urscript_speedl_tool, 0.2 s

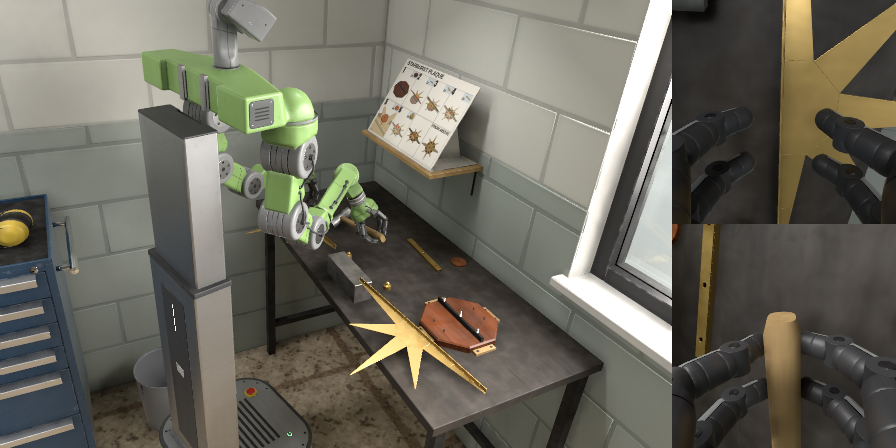R 184 953 1668, 48 88 4, -75 43 -50, 17, tips 18 -17 145, 18 16 146, -18 16 146, -18 -17 145. L -85 969 1925, 0 100 0, -85 0 -53, 42, tips 19 29 147, 18 -29 147, -18 -29 147, -18 29 146. Base. Camera 1864, 2 48 88, 100 -5 0

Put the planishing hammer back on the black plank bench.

speedl(in_tool([0.012, 0.039, 0.083, -0.59, -0.23, 0.17]), a=5) # right
rq_move(250) # right
set_thumb([0.000, 0.000, 0.000]) # right
set_index([0.000, 0.000, 0.000]) # right
set_middle([0.000, 0.000, 0.000]) # right
set_ring([0.000, 0.000, 0.000]) # right
speedl(in_tool([0.000, 0.000, 0.000, 0.00, 0.00, 0.00]), a=5) # left
rq_move(170) # left
set_thumb([0.000, 0.000, 0.000]) # left
set_index([0.000, 0.000, 0.000]) # left
set_middle([0.000, 0.000, 0.000]) # left
set_ring([0.000, 0.000, 0.000]) # left
set_base([0.000, 0.000, 0.00])
